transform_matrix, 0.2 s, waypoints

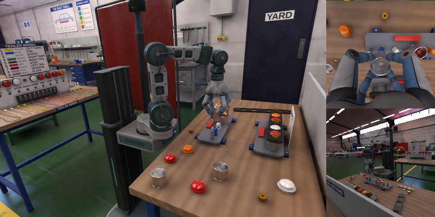R 416 93 163, 0 -1 -100, 71 71 0, 50, tips 0 -34 156, 34 0 157, 0 35 156, -35 0 157. Base. Camera 642 -802 524, -48 80 -35, 87 49 -7
matrix: -0.705 0.709 0.000 0.416 0.709 0.705 -0.006 0.093 -0.004 -0.005 -1.000 0.163; gripper: 0.050; thumb: 0.000 -0.034 0.156; index: 0.034 0.000 0.157; middle: 0.000 0.035 0.156; ring: -0.035 0.000 0.157
base: 0.000 0.000 0.000

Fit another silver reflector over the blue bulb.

matrix: -0.708 0.706 0.002 0.415 0.706 0.708 -0.004 0.097 -0.004 -0.001 -1.000 0.142; gripper: 0.035; thumb: 0.000 -0.025 0.153; index: 0.017 0.000 0.150; middle: 0.000 0.019 0.151; ring: -0.018 0.000 0.151
base: 0.000 0.000 -0.001
